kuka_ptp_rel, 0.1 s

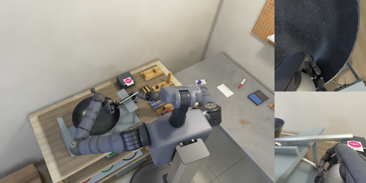R joints 57 26 -89 96 14 -29 98, 531 91 104, 0 65 -76, 95 23 20, 0, tips 18 40 106, 19 55 107, 7 45 63, -11 43 56, -22 42 51. L joints 33 56 -34 114 79 -84 150, 483 205 178, 28 -83 -49, 18 -45 87, 4, tips 18 -33 106, 18 -61 108, 6 -43 72, -10 -40 65, -21 -39 58. Torso joints 729. Base. Camera -417 386 1478, 58 -22 -78, -33 -94 2

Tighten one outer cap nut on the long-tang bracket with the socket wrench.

R: PTP_REL {A1 -5.81, A2 -0.37, A3 4.78, A4 0.79, A5 -9.38, A6 -1.07, A7 1.79}
L: PTP_REL {A1 1.02, A2 -1.01, A3 -0.01, A4 -2.02, A5 2.50, A6 -2.17, A7 2.41}
L: GRIP(3.8)
